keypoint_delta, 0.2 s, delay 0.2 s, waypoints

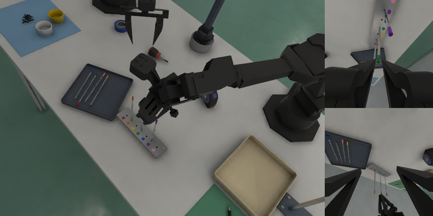R 10 547 603, 3 84 -54, 100 0 6, 66. L 23 547 349, -42 86 28, -56 -1 -83, 13. Camera 713, 11 84 53, 99 -14 0

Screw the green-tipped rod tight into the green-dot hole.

R500501500500500500500500501 L507508518498501457475500466
